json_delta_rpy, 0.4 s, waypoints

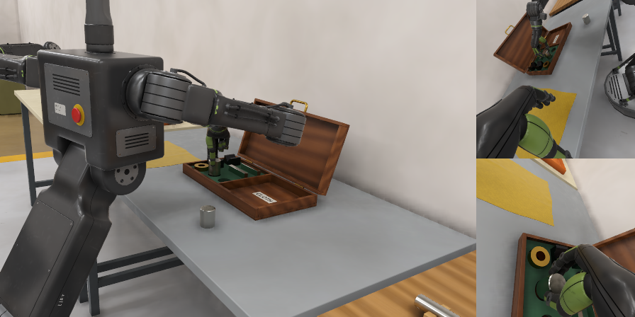R 454 58 73, 1 -1 -100, 70 71 0, 29, tips 15 25 124, 23 66 125, 5 72 125, -11 43 56, -22 42 51. L 224 494 192, 0 -1 -100, -50 87 -1, 96, tips 15 12 123, 21 -106 124, 4 -106 125, -13 -107 122, -28 -104 102. Base. Camera -559 -951 522, 72 63 -29, 67 -74 4

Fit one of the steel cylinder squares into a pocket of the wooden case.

{"right": {"position": {"x": 0.0, "y": 0.1, "z": -6.0}, "rotation": {"roll": -0.3, "pitch": 0.3, "yaw": 0.2}, "grip": 0.16, "thumb": {"thumb_x": 5.1, "thumb_y": 39.7, "thumb_z": -17.9}, "index": {"index_x": -2.0, "index_y": -20.1, "index_z": -6.4}, "middle": {"middle_x": 0.3, "middle_y": -20.9, "middle_z": -8.1}, "ring": {"ring_x": -0.2, "ring_y": 0.3, "ring_z": -0.1}, "little": {"little_x": 0.4, "little_y": 0.0, "little_z": 0.0}}, "left": {"position": {"x": 0.1, "y": -0.7, "z": 0.4}}}
